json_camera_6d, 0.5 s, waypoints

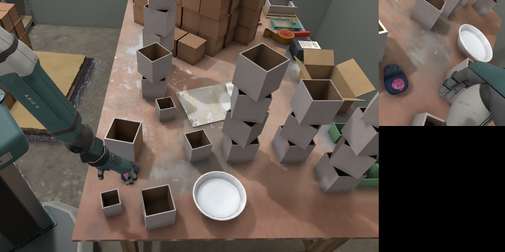R -239 168 910, -30 64 71, 95 15 27, 69, tips 15 5 124, 21 88 125, 4 88 125. Base. Camera 1709, 8 -67 -74
{"arm": {"position": [-0.239, 0.168, 0.910], "rotation": [-0.068, -0.757, 0.650, 0.950, 0.149, 0.273], "gripper": 0.069, "thumb": [0.015, 0.005, 0.124], "index": [0.021, 0.088, 0.125], "middle": [0.004, 0.088, 0.125]}, "base": [0.000, 0.000, 0.000]}

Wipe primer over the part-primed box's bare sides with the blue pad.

{"arm": {"position": [-0.217, 0.104, 0.934], "rotation": [0.433, -0.675, 0.597, 0.713, 0.662, 0.231], "gripper": 0.059, "thumb": [0.015, 0.007, 0.124], "index": [0.021, 0.086, 0.125], "middle": [0.004, 0.084, 0.125]}, "base": [0.000, 0.000, 0.000]}
